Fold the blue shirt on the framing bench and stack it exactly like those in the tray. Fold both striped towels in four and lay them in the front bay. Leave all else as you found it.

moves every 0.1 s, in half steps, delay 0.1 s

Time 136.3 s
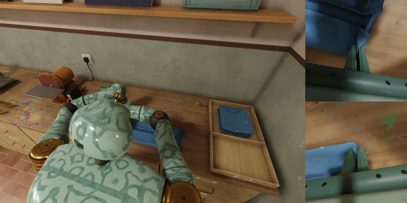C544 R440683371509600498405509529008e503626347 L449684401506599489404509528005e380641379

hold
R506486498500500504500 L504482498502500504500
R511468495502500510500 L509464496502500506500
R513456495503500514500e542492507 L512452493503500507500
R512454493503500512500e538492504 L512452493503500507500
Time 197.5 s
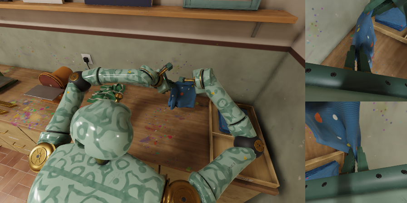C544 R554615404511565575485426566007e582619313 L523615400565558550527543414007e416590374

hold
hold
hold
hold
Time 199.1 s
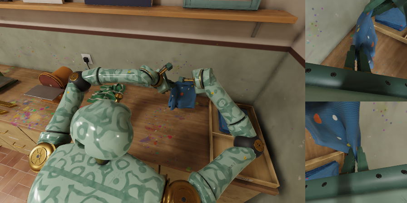C544 R554615404511565575485426566007e582618313 L523615400565558550527543414007e416590374

R476500510 L474498506502498499500 B501494492
R466500512502496499500 L467498509502496499500 B501493491
R459496515502496499500 L459498510 B502491490
R454498519500494500500 L455498512500496500500 B502490487
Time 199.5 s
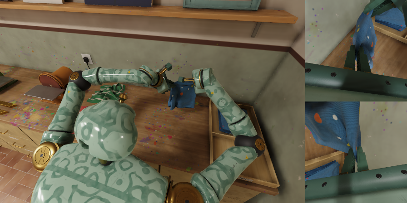C544 R554615404512565576485426566007e583618313 L523615401565557550528543414007e416590375

R448500521500494500500 L448498515500494500500 B502489485
R445500523501494502500 L444498517501492502500 B502488484
R438498523501494502500 L438498517501492502500 B503487483
R433498527500494500500 L434498518500494500500 B503485482
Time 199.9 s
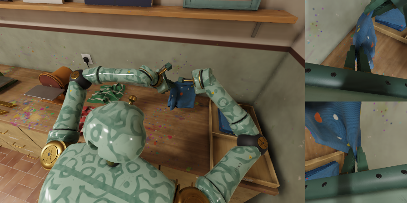C544 R554615404511565575485426566007e585617314 L523615400565557550528543414007e416590377

R430498529502492499500 L432498519500494500500 B503484481
R427498528502492499500e459500543 L429498521500492500500 B503484480
R424498527500492500500 L427498522500490500500 B503484479
R422500530500492500500 L423498523500490500500 B503483478
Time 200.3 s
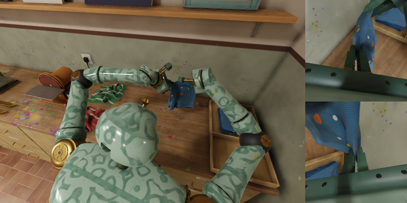C544 R554615404512564576485426565007e587615314 L523615400565557550527543414007e416591379

R422500532502492499500 L423498523501492502500 B503483478
R422498532503492501500 L425498522501492502500e432508491 B503483478
R422498530501490502500 L423498523500492500500e429504486 B503483478
R422498530500490500500 L422498521500492500500e432510487 B503483479
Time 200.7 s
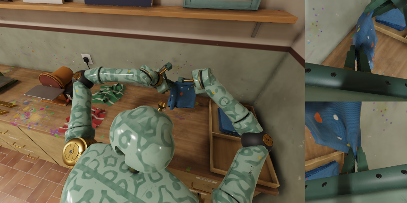C544 R554615404512564576485426565007e588614313 L523615401565558550527543414007e416593380

R425498529500492500500 L426498520500492500500 B503483479
R428498530502492499500 L429498521501492502500 B503484479
R430498529502492499500 L430498520500492500500 B503484480
R433498527502494499500 L434498518502492499500 B503485481
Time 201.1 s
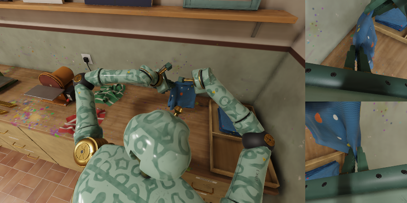C544 R554615404512565575485426566007e588612312 L523615400565557550527543414007e417596379

R436498524501494502500 L439498519502492499500 B503486483
R442498522501494502500e458502524 L442498517501494502500 B503488484
R447498519500494500500e458504524 L448498515501494502500 B502489485
R452500520502494499500e462502522 L453498513500496500500 B502489486
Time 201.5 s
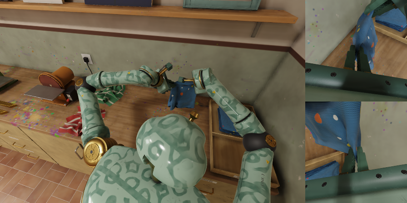C544 R554615404511565575486426566007e586611310 L523615400565557550528543414007e418600378

R459500515 L459498510500496500500 B502491489
R467498514500496500500 L467498509500496500500 B502492491
R472498511 L471498510 B501494492
R477498507 L476498505500498500500 B501495494
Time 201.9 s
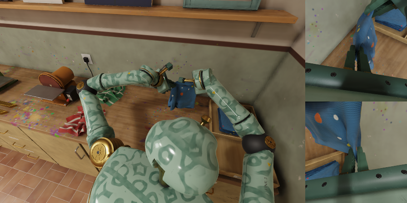C544 R554615404512565575485426566007e585611309 L524615400565558550527543414007e419603376

R486498503503500501500 L486498502 B500497496
R493498503
L497500499
hold
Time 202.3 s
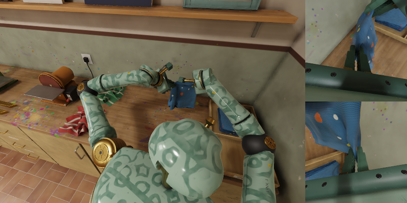C544 R554615403512564576486426565007e584610308 L524615400565558549527543414007e419604376

hold
R501500497500500500500
hold
hold
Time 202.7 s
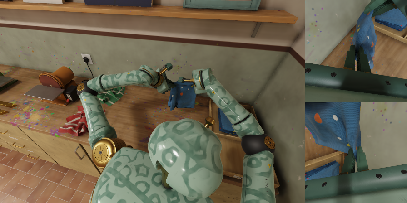C544 R554615403512564576486426565007e584610308 L523615400565558549527543414007e419604376

hold
hold
hold
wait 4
R520498502503504501500 L519498505504502500500
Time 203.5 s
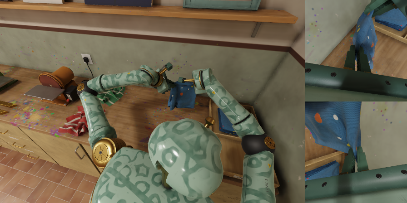C544 R554615403512564576486426565007e584610308 L523615400565558549527543414007e419604376

R541498505505506502500e523496488 L542498513507504501500
R555500508507506501500e533488480 L554500517509504501500
R557498507507506501500e531488481 L552498515511504500500
R552498507507508501500e527494482 L549496514510504498500
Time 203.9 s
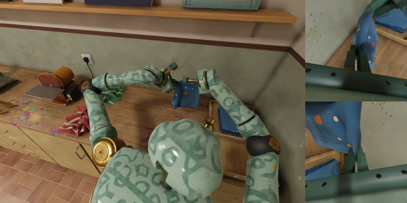C544 R561615405513562577488424564007e588609306 L530615403565557550525546415007e425603378

R552498505507508501500e525494483 L550496516510504498500
R552500507507508501500e525492481 L553498517509504501500
R552498507508506503500e525492481 L552498515511504500500
R552498507507506501500 L550498516511506500500
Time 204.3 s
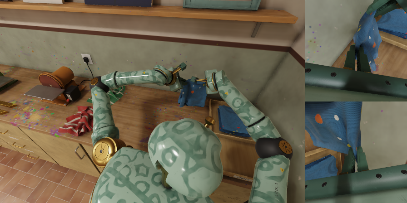C544 R572615406517559579492421561007e593608302 L541615406567553552523552418007e434601381

R552498507507508501500 L550496516511506500500
R552500507507508501500 L550496516511504500500
R552498507507508501500 L552498515510504498500
R554498506507508501500 L552496515510504498500
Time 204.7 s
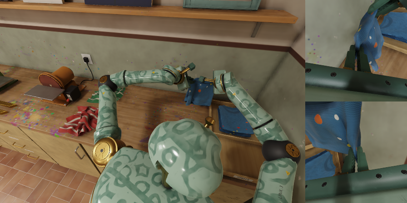C544 R583615408520555581496418557007e597609300 L552615410568550553520557420007e443601383

R552498507507506501500 L550496516511504500500
R552498507507506501500 L550496516511504500500
R552498507509508501500 L550498516509504501500
R552498507509508501500 L549496514508504499500
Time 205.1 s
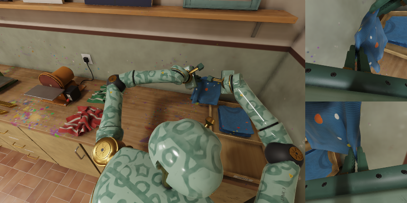C544 R594615409523552582499415553007e600611299 L562615413570547554517562424007e453601384

R550500505508506499500 L549496514507504497500e540498498
R548498506508504499500 L551498514507502495500
R549500508508504499500 L548496513507502497500
R551500507508504499500 L548498513507502497500
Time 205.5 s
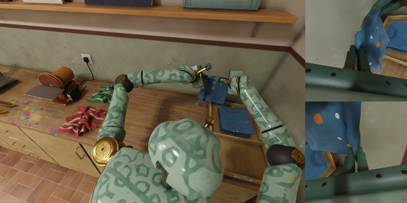C544 R604615411527547584501412548007e602613298 L573615417572544554516566426007e462601384

R551498507507506497500 L548496513507504497500
R550498505507506497500 L550498512507504495500
R548500506507506497500 L550496512507502495500
R549500508508504499500 L548498513507502497500
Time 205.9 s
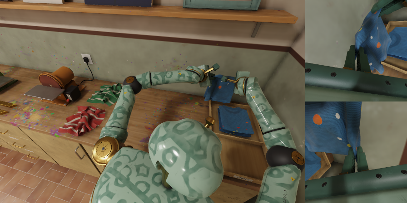C544 R614615413530543585501410545007e603615298 L582615419573541554515568429007e472603383

R549498508510504498500 L548496513507502497500
R548498506510504498500 L548496513507502495500
R550498505507506497500 L548496513507502495500
R548498506507506497500 L548496513507504497500
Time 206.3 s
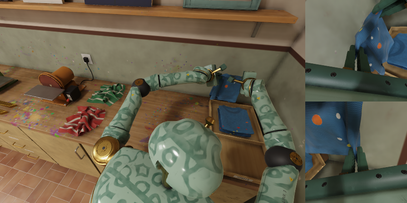C544 R625615415533537587501408539007e602617298 L594616422575537555516571431007e482605381

R548498506507506497500 L548498513507504497500
R552504505507504497500 L549502510508502494500
R554506504507504497500 L551506507508500494500
R555508503507506495500 L552508507507500495500
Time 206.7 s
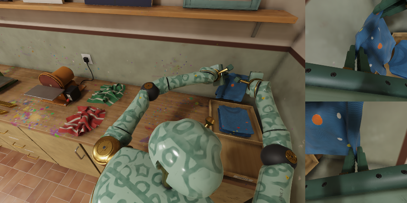C544 R634616416536533587501406535007e600618300 L603616425577533555515573434007e493608376

R551508503507506495500 L550506505506500493500
R532504500505504496500 L529502503
hold
R501498497 L498494501
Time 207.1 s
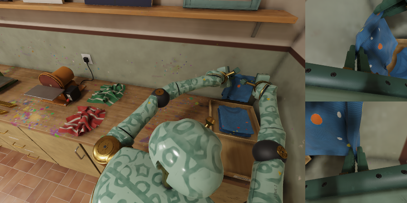C544 R645618417540528588499405531007e594617304 L615618426578528555518575437007e504612370

hold
hold
hold
hold
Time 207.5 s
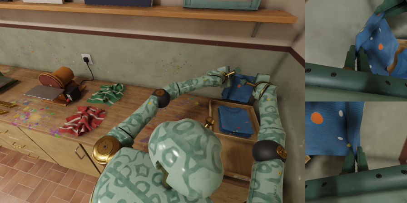C544 R645618417540528587499405531007e594617304 L615618426578528556518576437007e505612369

hold
hold
hold
hold
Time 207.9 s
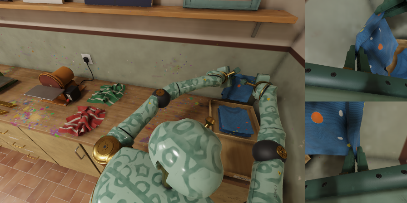C544 R645618417540528587499405531007e594617304 L615618426578528556518576437007e505612369

hold
hold
hold
hold
R499500498500500500500 L497500497
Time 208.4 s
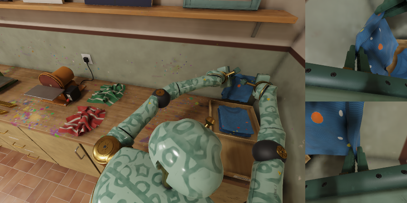C544 R645618417540528587499405531007e594617304 L614618426578528556518576437007e505612369

R497510488494500500500 L495512489496500506500
R495522476484500504500 L493526479489500511500
R493530466477500507500 L493532466484502513500
R491532463474498511500 L489532463480504515500e492490506
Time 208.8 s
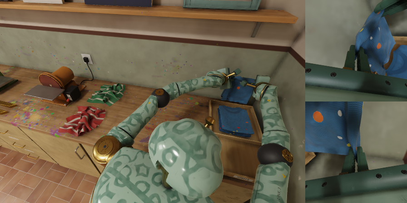C544 R645621414539535585501407537007e599618301 L614622423577534554514573433007e504612370

R488532461470498512500 L488530461481506517500
R490532461471500514500 L490530461481506517500
R490532461473500513500 L490532461480506515500
R489534463475500513500 L489534463482504514500
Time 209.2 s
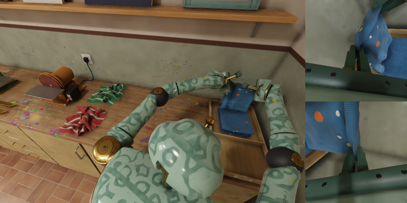C544 R643628406535553577508416554007e603617297 L612629416574550546505564423007e502610371

R491532463476500510500 L489532463484504513500
R491532463478500509500 L489532463485504515500
R491532463478500509500 L491530463485506515500
R490530465479500511500 L492530464486504512500
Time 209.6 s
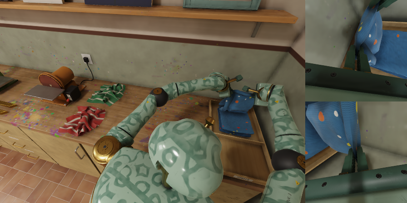C544 R642634400531566568513426566007e606617295 L610635409570560538498556417007e502611371

R493518477485500506500 L493518477490502508500
R495506489493500503500
L498498496498502501500
L499498498
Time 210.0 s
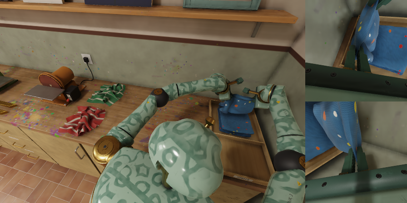C544 R640639395528574561516434573007e607616294 L609639405567567533493549413007e503612371

hold
hold
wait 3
R497512486491500504500 L494512485495502504500
R492526471483500507500 L492526471488502507500
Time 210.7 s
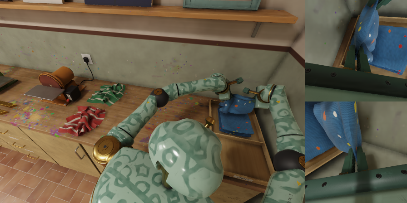C544 R640639395528574561516434573007e607616294 L609639405567567532493549413007e503612371

R491534463480500508500 L489534463485504511500
R491534463478500509500 L491532463485504511500
R491534463479500511500 L489532463487504510500
R490532465479500511500 L489534463487504510500
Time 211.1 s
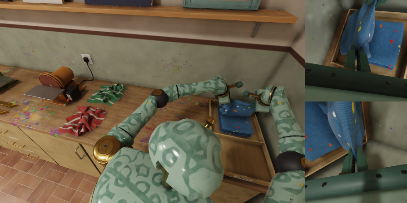C544 R639645389523583551520445581007e608616293 L608645398563574524488540409007e503614371

R492532464480500508500 L490532465489504509500
R491530467481500506500 L491528467491504510500
R493528468482502508500 L490526470490502508500e502500499
R492528469482502508500e496508506 L492528469490502508500
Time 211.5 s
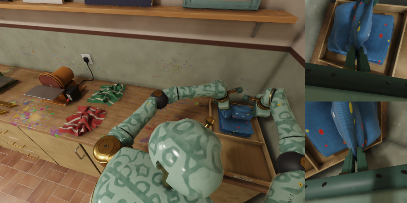C544 R637652382518590539523458588007e609616292 L606652392559579517484532407007e503616372

R492528469482500508500 L492528469490502508500
R492530469482500508500 L492530469490504508500
R494526470481500506500 L492526471490502508500
R492524471481500506500 L490524471489502509500
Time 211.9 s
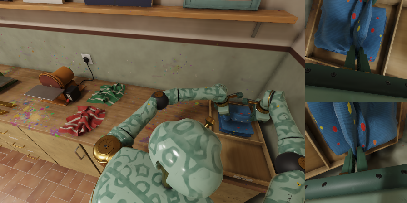C544 R636657377513595528525469592007e608618293 L605658386555583512481526405007e503617372

R493522473483500505500 L491522473489504509500
R494520474485502506500 L494522474490504508500
R495514483 L495514483494502507500
R497504493496500502500 L497504493
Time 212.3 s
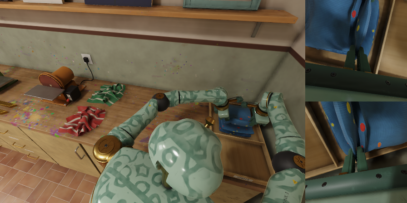C544 R635663371509598515526483595007e607618294 L603664380549587504478517404007e504619371

R498500496
hold
hold
hold
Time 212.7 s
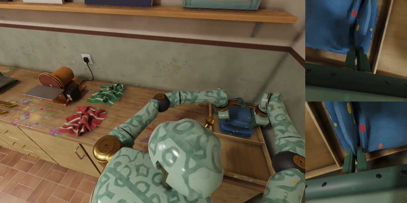C544 R634664370508599514526484595007e607619294 L603664379548588503477516404007e505620370

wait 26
R497502493496500502500 L497502493498500501500
R497506486493500503500 L495506487496500502500
R496508484491500504500 L494510485496502502500
R496508484493500503500 L494508485496502502500
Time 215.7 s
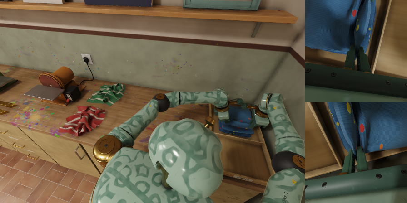C544 R634665369507599512526487596007e607619294 L603665378548588502477515404007e505620371

R494508485493500503500 L496508484496502502500
R496508484493500503500 L496506484494500502500
R498506490494500502500 L496504491
R498502494
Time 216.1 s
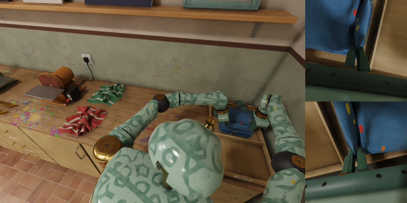C544 R633667366504600506527493596007e607619294 L602667375547589499476512404007e504621371

hold
hold
hold
L499500498
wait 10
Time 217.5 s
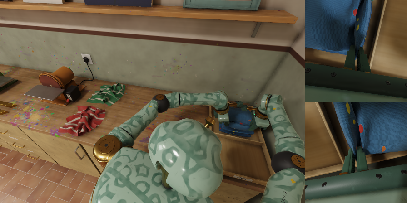C544 R633667365504600506527493596007e607619294 L602667375546589499476511403007e504621371

hold
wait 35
R499500498500500500505 L499498498500500500505
hold
R499500498500500500503 L499498498500500500508
